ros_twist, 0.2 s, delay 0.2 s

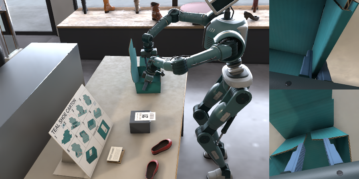R 516 -123 92, -6 -1 -100, -100 2 6, 41. L 549 117 43, 37 1 -93, -2 100 0, 9. Base. Camera 395 1808 1060, 11 -85 -52, -99 -9 -7

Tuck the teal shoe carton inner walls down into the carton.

right_twist: {linear: {x: 0.004, y: -0.015, z: 0.128}, angular: {x: 0.02, y: -0.19, z: -0.21}}
right_gripper: {position: 0.041}
left_twist: {linear: {x: 0.000, y: 0.000, z: 0.000}, angular: {x: 0.00, y: 0.00, z: 0.00}}
left_gripper: {position: 0.000}
cmd_vel: {linear: {x: 0.000, y: 0.000}, angular: {z: 0.00}}
